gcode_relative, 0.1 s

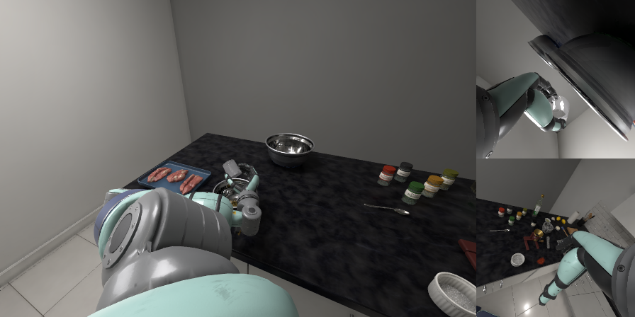R 453 10 500, 0 0 -100, 100 0 0, 96, tips 15 -12 123, 21 106 124, 4 106 125, -13 107 122. L 260 620 140, -32 94 12, -94 -34 10, 46, tips 15 -16 124, 20 -76 125, 4 -76 126, -12 -70 121. Camera 80 85 532, 29 81 -50, 94 -35 -1

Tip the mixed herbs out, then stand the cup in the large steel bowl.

T2 G91 G1 X8.8 Y4.8 Z9.4 A-1.1 B-1.8 C0.5 S30.7
